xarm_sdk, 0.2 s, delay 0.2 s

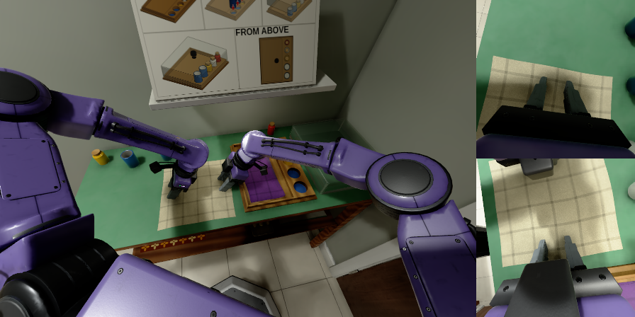R 439 192 19, -25 46 -85, 87 48 0, 36. L 353 350 19, -26 46 -85, 87 49 0, 36. Base. Head 19 50. Camera 123 25 582, 61 21 -77, 33 -95 0
right.set_servo_cartesian([439.1, 192.1, 18.8, 179.9, -31.9, 119.0])
right.set_gripper_position(324)
left.set_servo_cartesian([353.2, 350.3, 18.7, 180.0, -31.9, 119.1])
left.set_gripper_position(323)
base.move(0.0, 0.0, 0.0)
head.move(19.0, 50.1)

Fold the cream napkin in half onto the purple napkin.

right.set_servo_cartesian([439.3, 192.3, 13.6, 179.8, -31.9, 119.1])
right.set_gripper_position(234)
left.set_servo_cartesian([353.4, 350.5, 13.4, 180.0, -31.9, 119.1])
left.set_gripper_position(232)
base.move(0.1, 0.0, 0.0)
